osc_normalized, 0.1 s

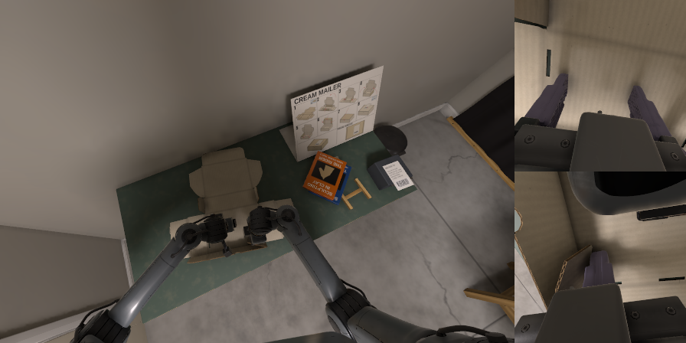R 293 -1 22, -10 15 -98, 99 8 -9, 0. L 352 114 17, 21 1 -98, 6 -100 0, 80. Base. Head -8 68. Camera 216 -8 884, 37 -5 -93, -14 -99 0

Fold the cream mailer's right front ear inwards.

[0.055, -0.099, -0.004, -0.044, -0.033, -0.007, 0.99, 0.000, 0.000, 0.000, 0.000, 0.000, 0.000, -0.71, 0.000, 0.000, 0.000, 0.000, 0.000]
